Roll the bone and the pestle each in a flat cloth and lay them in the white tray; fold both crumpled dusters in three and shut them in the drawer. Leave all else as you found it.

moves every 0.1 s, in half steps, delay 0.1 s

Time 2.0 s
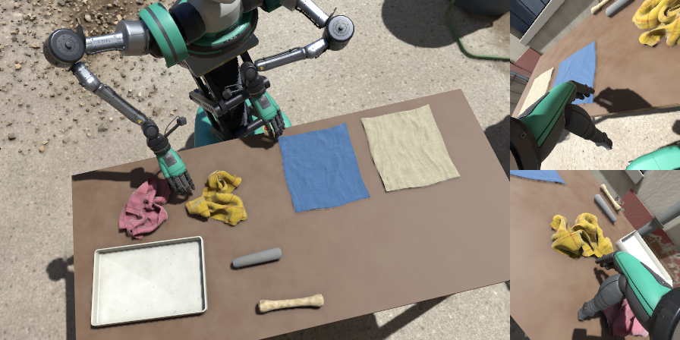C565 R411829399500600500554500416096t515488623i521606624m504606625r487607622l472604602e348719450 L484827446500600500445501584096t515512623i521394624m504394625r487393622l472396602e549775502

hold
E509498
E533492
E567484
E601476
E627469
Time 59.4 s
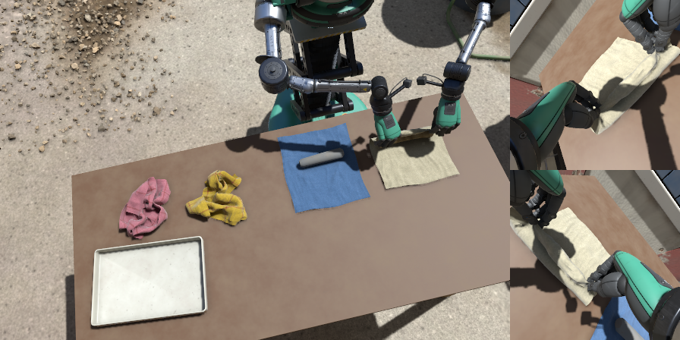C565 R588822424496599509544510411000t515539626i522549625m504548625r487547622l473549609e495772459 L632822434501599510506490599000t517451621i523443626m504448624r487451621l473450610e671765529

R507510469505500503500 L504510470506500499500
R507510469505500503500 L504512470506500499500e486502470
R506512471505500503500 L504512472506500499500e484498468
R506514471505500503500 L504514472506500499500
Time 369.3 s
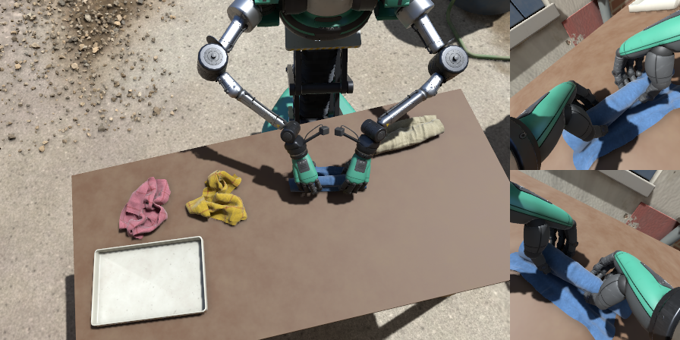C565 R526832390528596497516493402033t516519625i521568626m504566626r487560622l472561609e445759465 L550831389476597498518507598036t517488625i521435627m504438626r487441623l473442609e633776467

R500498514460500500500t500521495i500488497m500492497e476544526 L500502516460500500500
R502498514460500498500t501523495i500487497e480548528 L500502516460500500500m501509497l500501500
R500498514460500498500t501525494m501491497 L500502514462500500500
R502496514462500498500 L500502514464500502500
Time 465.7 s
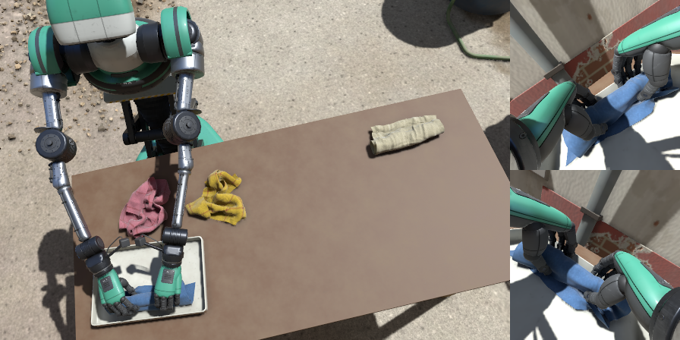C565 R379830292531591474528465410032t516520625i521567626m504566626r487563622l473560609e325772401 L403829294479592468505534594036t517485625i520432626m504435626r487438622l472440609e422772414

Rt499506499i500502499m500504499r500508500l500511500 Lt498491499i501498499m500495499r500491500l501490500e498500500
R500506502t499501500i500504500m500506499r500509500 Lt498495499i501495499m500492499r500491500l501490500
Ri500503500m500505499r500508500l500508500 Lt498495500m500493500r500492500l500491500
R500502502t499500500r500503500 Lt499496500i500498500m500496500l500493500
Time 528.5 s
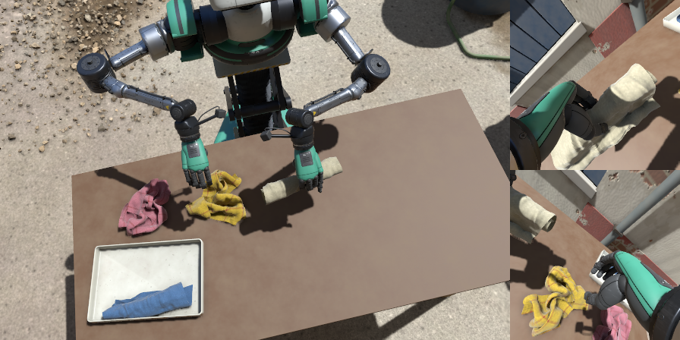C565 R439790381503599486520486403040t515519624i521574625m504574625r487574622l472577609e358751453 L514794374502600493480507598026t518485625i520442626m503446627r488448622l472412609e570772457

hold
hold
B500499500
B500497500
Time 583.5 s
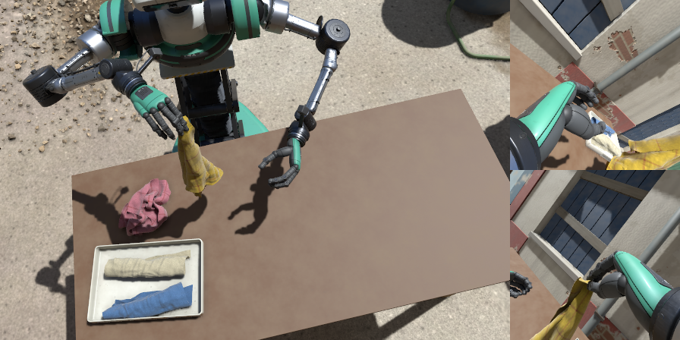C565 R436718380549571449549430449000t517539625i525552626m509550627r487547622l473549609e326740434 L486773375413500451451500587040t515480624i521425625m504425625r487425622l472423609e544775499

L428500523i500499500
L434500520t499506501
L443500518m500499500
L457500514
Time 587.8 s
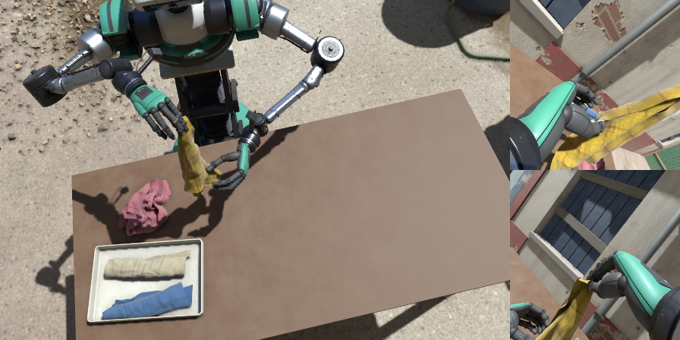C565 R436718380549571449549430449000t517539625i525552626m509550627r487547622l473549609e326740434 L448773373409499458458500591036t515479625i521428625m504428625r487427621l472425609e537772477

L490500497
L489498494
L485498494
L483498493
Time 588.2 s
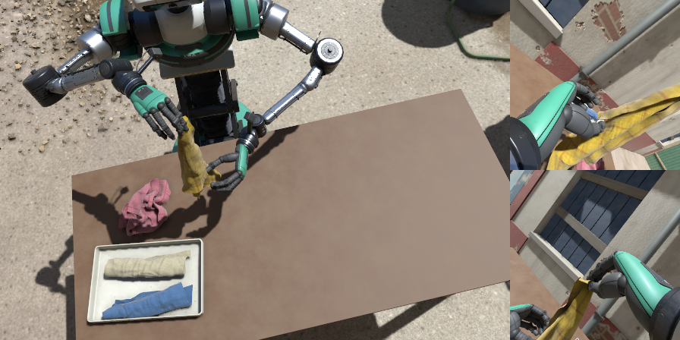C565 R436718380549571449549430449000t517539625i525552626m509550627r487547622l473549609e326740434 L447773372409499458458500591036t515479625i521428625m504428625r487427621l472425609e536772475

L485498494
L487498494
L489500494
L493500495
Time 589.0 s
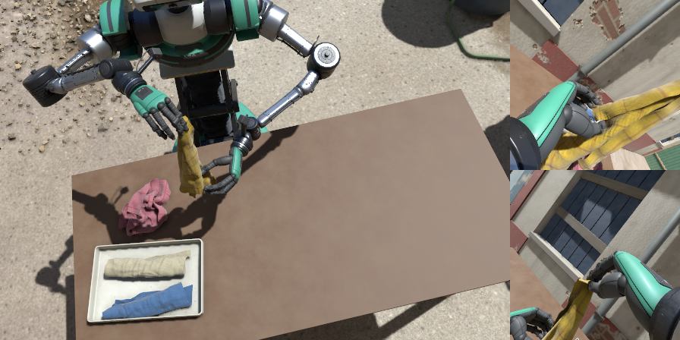C565 R436718380549571449549430449000t517539625i525552626m509550627r487547622l473549609e326740434 L443773370409499458458500591036t515479625i521428625m504428625r487427621l472425609e534772472

hold
hold
hold
hold
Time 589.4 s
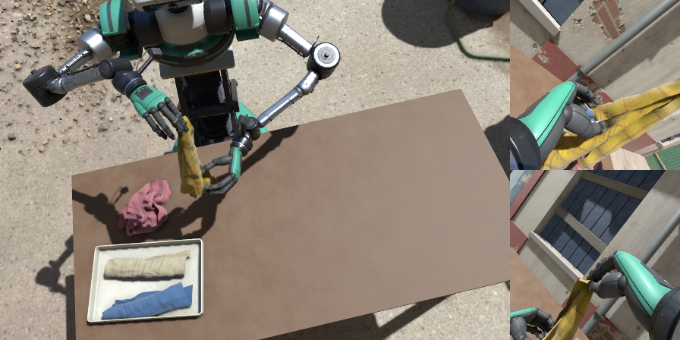C565 R436718380549571449549430449000t517539625i525552626m509550627r487547622l473549609e326740434 L442773370409499458458500591036t515479625i521428625m504428625r487427621l472425609e534772472

hold
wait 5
L502500500
L504500501
L508498503
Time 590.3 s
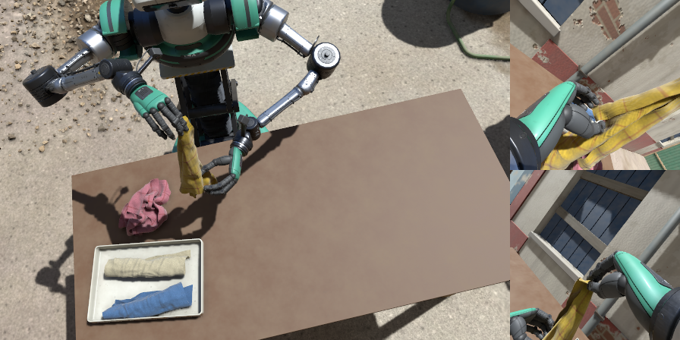C565 R436718380549571449549430449000t517539625i525552626m509550627r487547622l473549609e326740434 L443773370409499458458500591036t515479625i521428625m504428625r487427621l472425609e534772472

L509498505
L513498506
L517500507
L519500507e510488512
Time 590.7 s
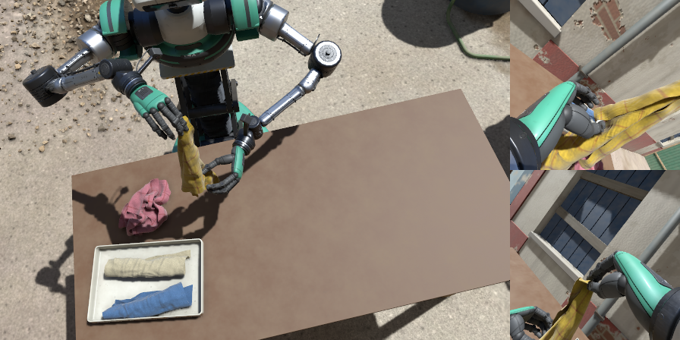C565 R436718380549571449549430449000t517539625i525552626m509550627r487547622l473549609e326740434 L445773371409499458458500591036t515479625i521428625m504428625r487427621l472425609e535772473

L517500507e511484510
L515498506
L511498506
L508498503
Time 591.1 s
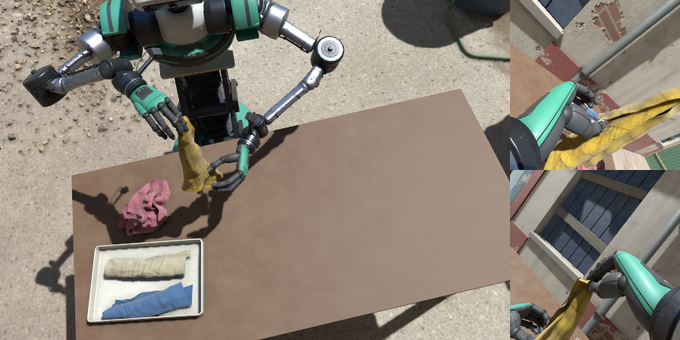C565 R436718380549571449549430449000t517539625i525552626m509550627r487547622l473549609e326740434 L448773372409499458458500591036t515479625i521428625m504428625r487427621l472425609e537770476

hold
L502500500
hold
hold
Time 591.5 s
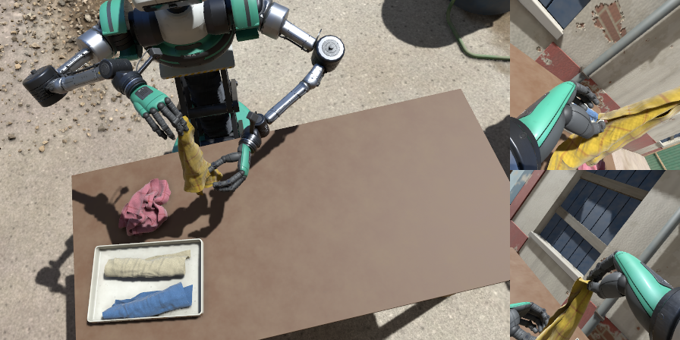C565 R436718380549571449549430449000t517539625i525552626m509550627r487547622l473549609e326740434 L449773372409499458458500591036t515479625i521428625m504428625r487427621l472425609e538770476

hold
hold
hold
hold
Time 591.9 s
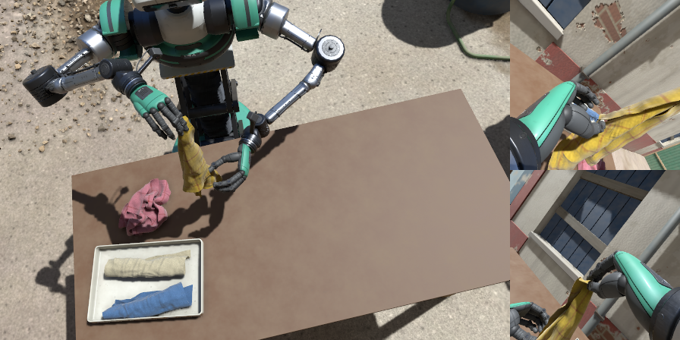C565 R436718380549571449549430449000t517539625i525552626m509550627r487547622l473549609e326740434 L449773372409499458458500591036t515479625i521428625m504428625r487427621l472425609e538770476

hold
hold
hold
hold
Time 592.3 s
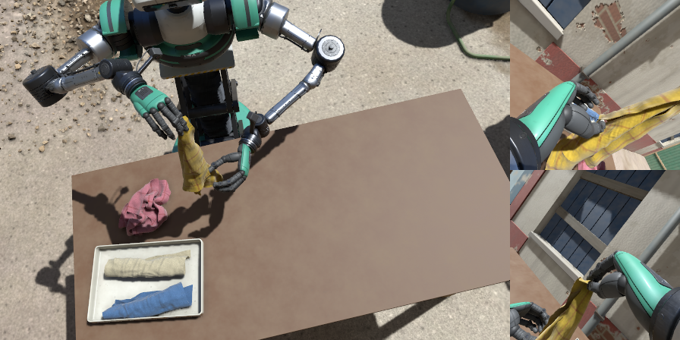C565 R436718380549571449549430449000t517539625i525552626m509550627r487547622l473549609e326740434 L449773372409499458458500591036t515479625i521428625m504428625r487427621l472425609e538770476

hold
hold
hold
hold
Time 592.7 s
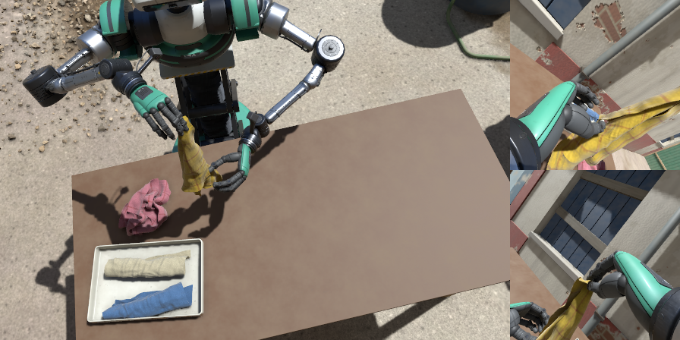C565 R436718380549571449549430449000t517539625i525552626m509550627r487547622l473549609e326740434 L449773372409499458458500591036t515479625i521428625m504428625r487427621l472425609e538770476

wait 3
L498500500
L497500495
L493500493
L491498491
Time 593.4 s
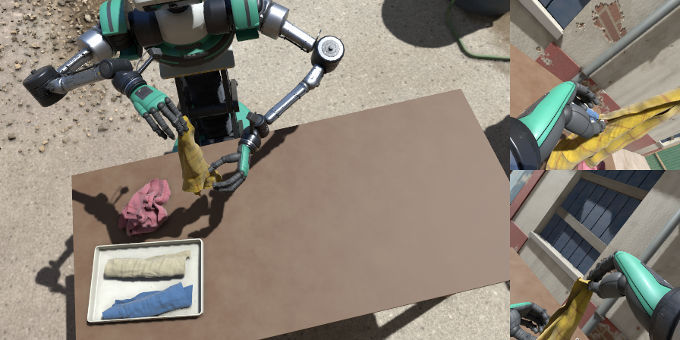C565 R436718380549571449549430449000t517539625i525552626m509550627r487547622l473549609e326740434 L449773371409499458458500591036t515479625i521428625m504428625r487427621l472425609e537770476

L490498488
L490500488
L490500488
L489500490
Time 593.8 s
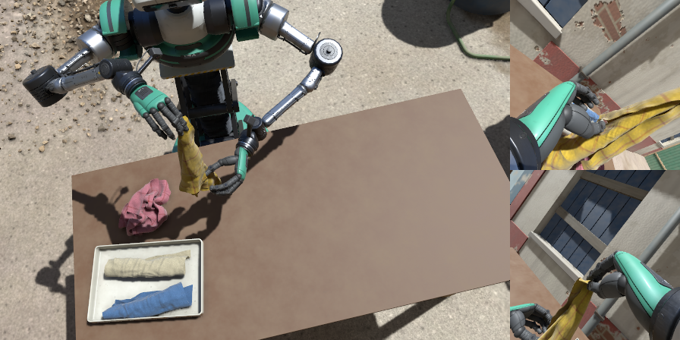C565 R436718380549571449549430449000t517539625i525552626m509550627r487547622l473549609e326740434 L446773369409499458458500591036t515479625i521428625m504428625r487427621l472425609e536770474

L489498490
L491500491
L493498491
L495498493
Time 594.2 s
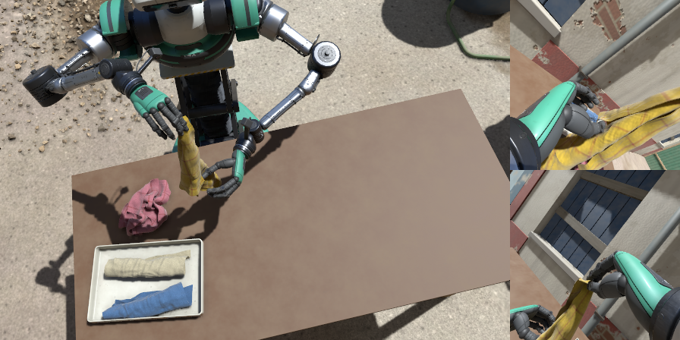C565 R436718380549571449549430449000t517539625i525552626m509550627r487547622l473549609e326740434 L445773367409499458458500591036t515479625i521428625m504428625r487427621l472425609e534770471

L497498495
hold
hold
hold
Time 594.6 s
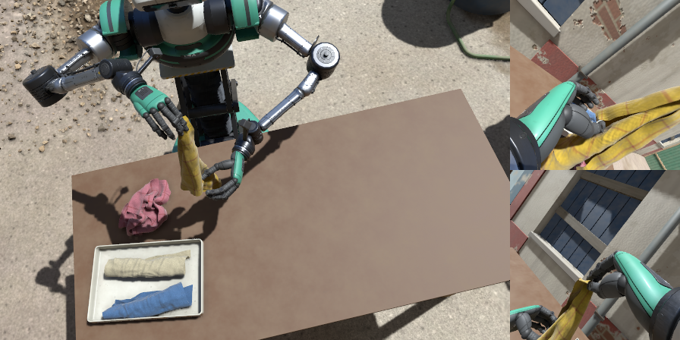C565 R436718380549571449549430449000t517539625i525552626m509550627r487547622l473549609e326740434 L444773366409499458458500591036t515479625i521428625m504428625r487427621l472425609e533770470

hold
hold
hold
hold
hold
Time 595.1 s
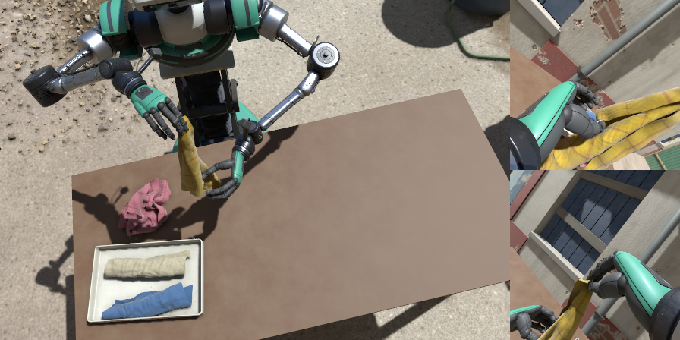C565 R436718380549571449549430449000t517539625i525552626m509550627r487547622l473549609e326740434 L444773366409499458458500591036t515479625i521428625m504428625r487427621l472425609e533770470

hold
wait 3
R500500500500504500500
R502500498500508500500
R505498497500514500500
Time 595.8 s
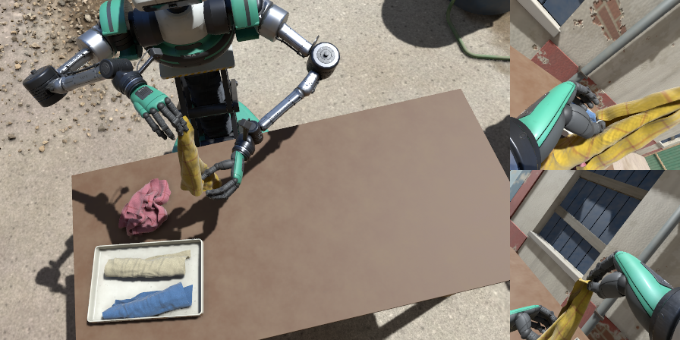C565 R436718380548571448549430448000t517539625i525552626m509550627r487547622l473549609e327740434 L444773366409499458458500591036t515479625i521428625m504428625r487427621l472425609e533770470

R507498495500520500500
R507500493500528500500
R507500491498532500500
R508498489498534500500
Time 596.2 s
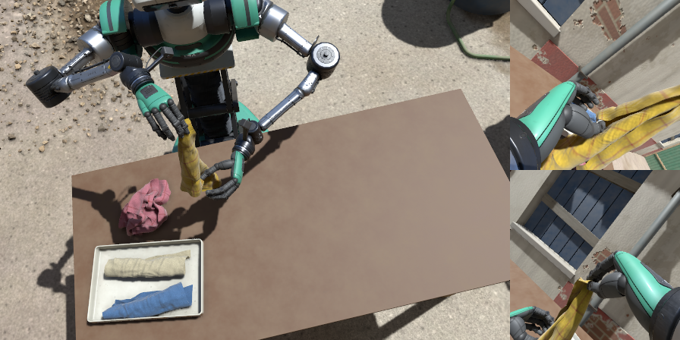C565 R437718378539571442540430441000t517539625i525552626m509550627r487547622l473549609e330739432 L444773366409499458458500591036t515479625i521428625m504428625r487427621l472425609e533770470

R508498489500534500500
R510500489500534500500e545472487
R510498489500534500500
R510498489498534500500
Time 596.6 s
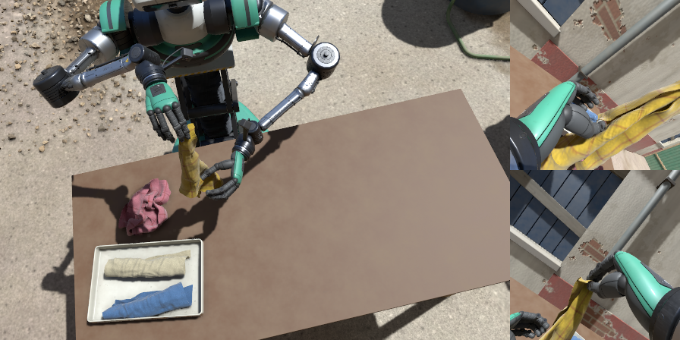C565 R438718375525571434525429434000t517539625i525552626m508550627r487547622l473549609e339735429 L444773366409499458458500591036t515479625i521428625m504428625r487427621l472425609e533770470

R508500489500534500500
R508500489500534500500
R508498489500534500500
R509498491498532500500
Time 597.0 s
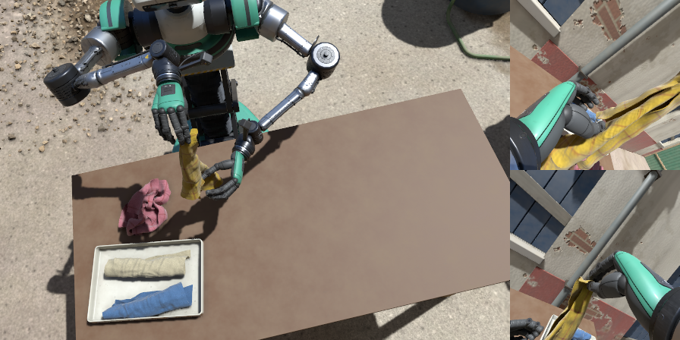C565 R439718373509571430509429430000t517539625i525552626m508550627r487547622l473549609e349730427 L444773366409499458458500591036t515479625i521428625m504428625r487427621l472425609e533770470

R507500491500526500500
R505498495500518500500
R503500496500512500500
hold
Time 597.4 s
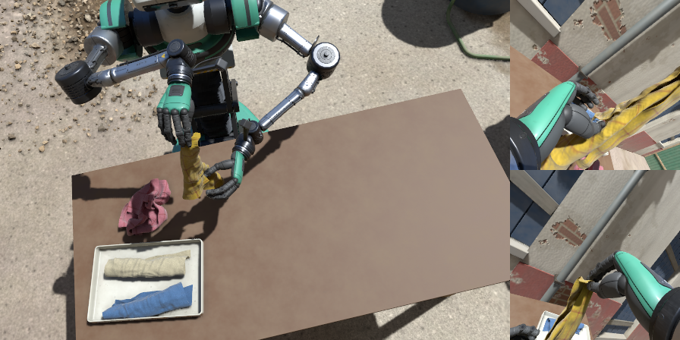C565 R440718371497571429497429429000t517539625i525552626m508550627r487547622l473549609e359727426 L444773366409499458458500591036t515479625i521428625m504428625r487427621l472425609e533770470

hold
hold
hold
R500498500
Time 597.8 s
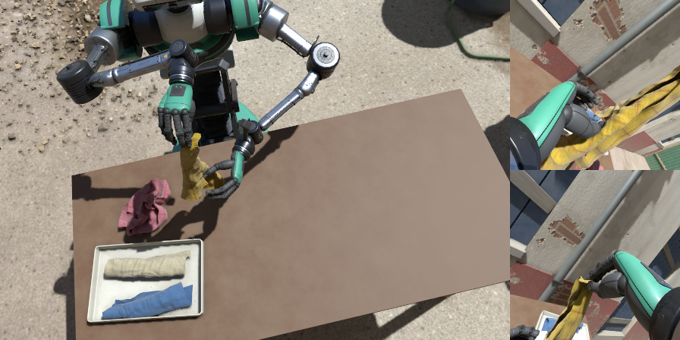C565 R440718371496571429496429429000t517539625i525552626m508550627r487547622l473549609e360727426 L444773366409499458458500591036t515479625i521428625m504428625r487427621l472425609e533770470

hold
hold
hold
hold
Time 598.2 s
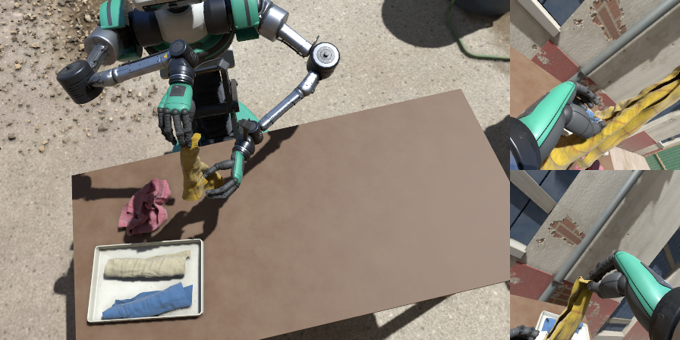C565 R440718371496571429496429429000t517539625i525552626m508550627r487547622l473549609e360727426 L444773366409499458458500591036t515479625i521428625m504428625r487427621l472425609e533770470

hold
hold
hold
hold
hold
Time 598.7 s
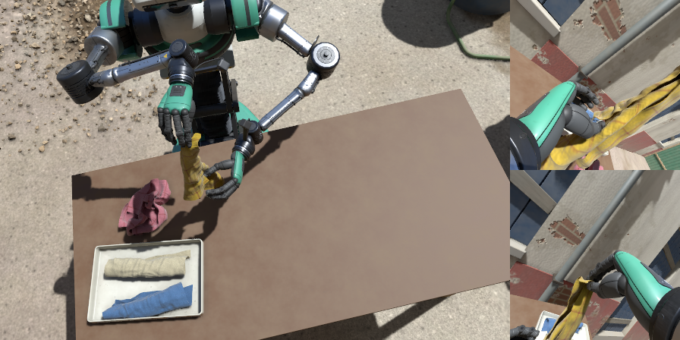C565 R440718371496571429496429429000t517539625i525552626m508550627r487547622l473549609e360727426 L444773366409499458458500591036t515479625i521428625m504428625r487427621l472425609e533770470

hold
hold
hold
hold
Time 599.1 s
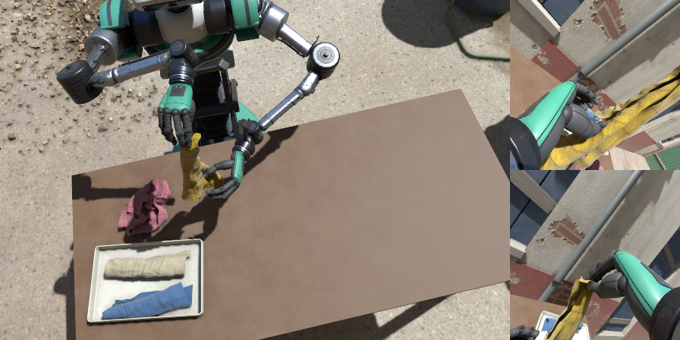C565 R440718371496571429496429429000t517539625i525552626m508550627r487547622l473549609e360727426 L444773366409499458458500591036t515479625i521428625m504428625r487427621l472425609e533770470

hold
hold
L490500497t500495500i500504500m500504500r500504500l500504500
L483500491t500494500i500505500m500505500r500505500l500505500
L479500489t500494500i500505500r500505500l500505500
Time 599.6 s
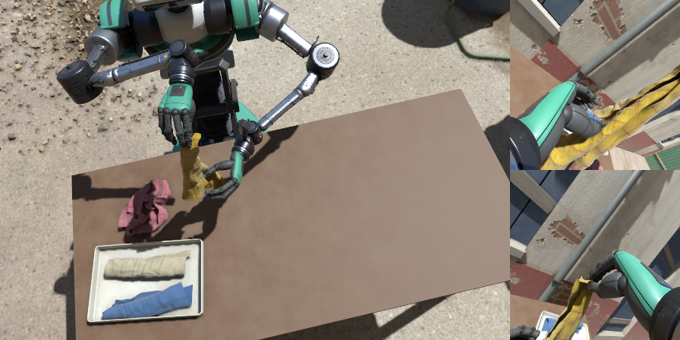C565 R440718371496571429496429429000t517539625i525552626m508550627r487547622l473549609e360727426 L443773366409499458458500591032t515477625i521430626m504430625r487429622l472427609e533770470

L483500491t500495500i500505500m500505500r500505500l500505500
L493500495t500495500i500505500m500505500r500505500l500505500
Lt500495500i500506500m500505500r500505500l500506500
L500498500t500495500i500506500m500505500r500505500l501506500
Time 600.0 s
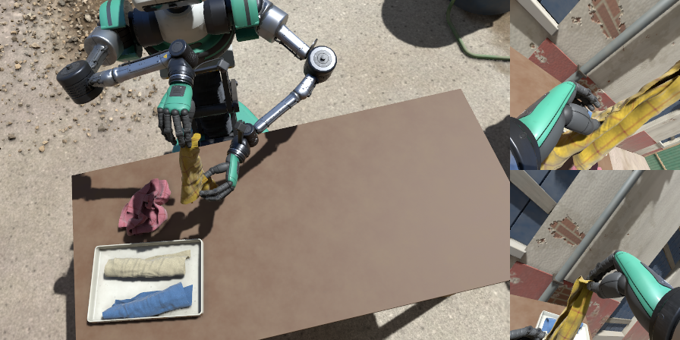C565 R440718371496571429496429429000t517539625i525552626m508550627r487547622l473549609e360727426 L440773364409499458458500591019t515470625i521436626m504436625r487435622l472433609e531771467

Lt500495500i500506500m500505500r500505500l501506500
Lt500495500i500506500m500505500r500505500l500506500
Lt500494500i500506500m500505500r500505500l500505500
Lt500494500i500506500m500505500r500505500l500506500
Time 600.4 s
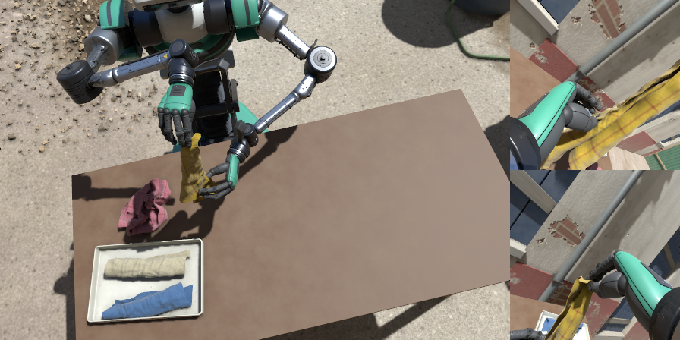C565 R440718371496571429496429429000t517539625i525552626m508550627r487547622l473549609e360727426 L440773364409499458458500591006t515464625i521444626m504442625r487442622l472441609e531770467

Lt500494499i500506499m500505500r500505500l500506500
Lt500493500i500507499m500505500r500505500l500506500
Lm500505500r500505500l500506500
Lt500493499m500506500r500505500
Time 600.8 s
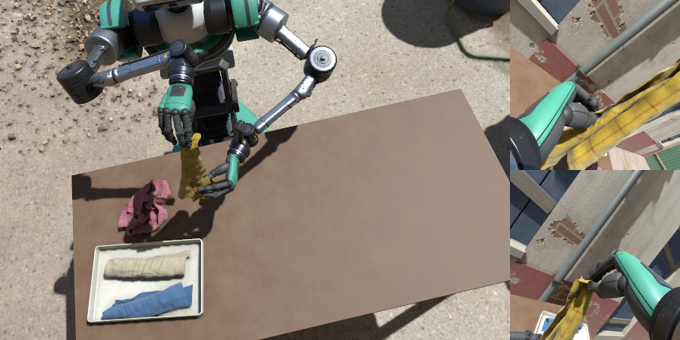C565 R440718371496571429496429429000t517539625i525552626m508550627r487547622l473549609e360727426 L440773364409499458458500591000t515460626i522448626m504448626r487448622l472448610e531770467

Lt501490497i499506498m500504499r500504500
Lt502478492i498513495m501506496r500503500
Lt503467486i497518492m501509495
Lt504464484i497520491m501510495
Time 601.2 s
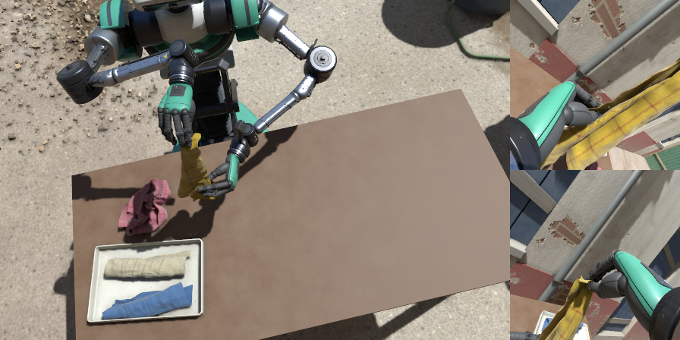C565 R440718371496571429496429429000t517539625i525552626m508550627r487547622l473549609e360727426 L440773364409499458458500591000t515458626i522448626m504449626r487453622l472452610e531770467

hold
hold
Li495520491
hold
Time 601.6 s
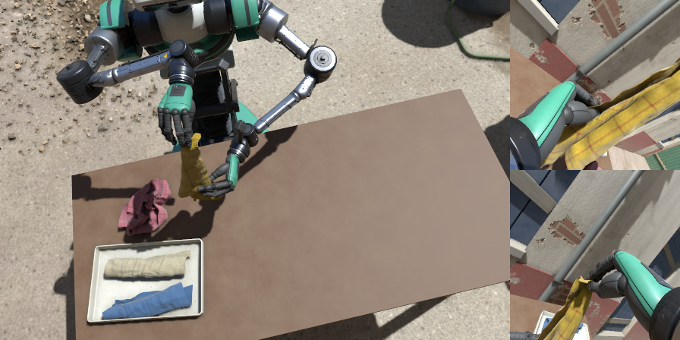C565 R440718371496571429496429429000t517539625i525552626m508550627r487547622l473549609e360727426 L440773364409499458458500591000t515455625i524448626m504450626r487453622l472452610e531770467

hold
hold
hold
hold
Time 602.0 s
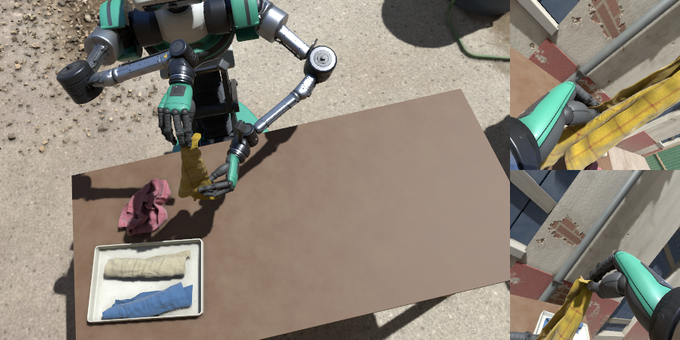C565 R440718371496571429496429429000t517539625i525552626m508550627r487547622l473549609e360727426 L440773364409499458458500591000t514455625i522447626m504450626r487453622l472452610e531770467

hold
hold
hold
R498500502 L504498503498502498500e504494503
R494502501500498500500 L508498503495506495500e507494507
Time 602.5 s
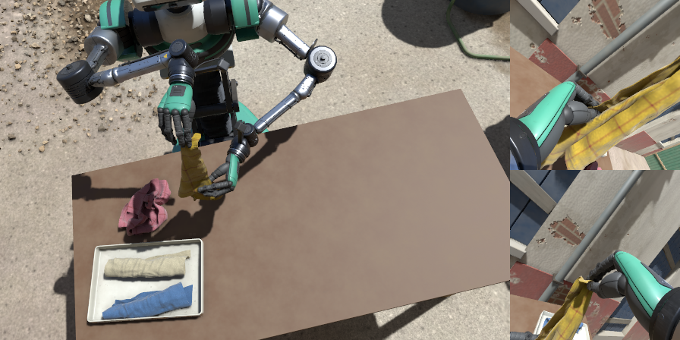C565 R440718371496571429496429429000t517539625i525552626m508550627r487547622l473549609e360727426 L440773364409499458458500591000t514455625i522447626m504450626r487453622l472452610e531770467

R490504500500496500500 L517494505489512492500
R486506502500494498500 L523492508485518492500
R481506503503494496500e469502503 L529492510481522489500
R479508503503492496500e465506503 L532492513480524487500
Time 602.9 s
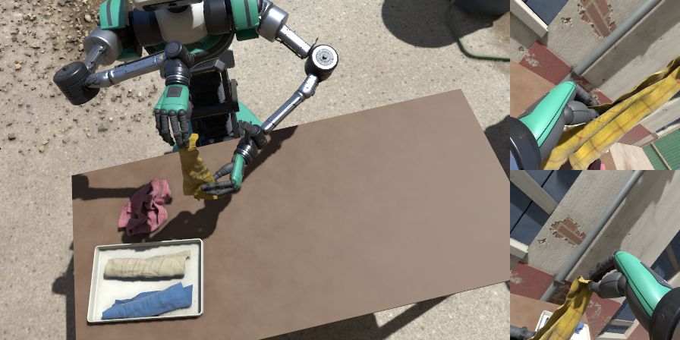C565 R438719371499571429498429429000t517539625i525552626m508550627r487547622l473549609e357728426 L444772366406501467467509594000t514455625i522447626m504450626r487453622l472452610e532772470

R477508503502492498500 L537492512480524485500e471596532
R479508503500492498500 L541490510478524483500
R477510503501492496500 L541492512481522481500
R480512501503492496500 L538484514481520479500
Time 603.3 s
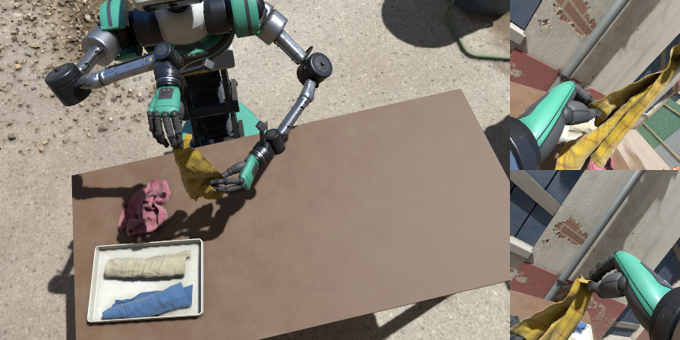C565 R433721372504572430500430428000t517539625i525552626m508550627r487547622l473549609e350730427 L451771368402509482485525596000t514455625i522447626m504450626r487453622l472452610e528789476

R479516503503490496500 L534480515482516475500
R483516504503490496500 L534478515484514471500
R481518503503492496500 L532476515485512467500
R481516503503492496500 L532476513487510468500
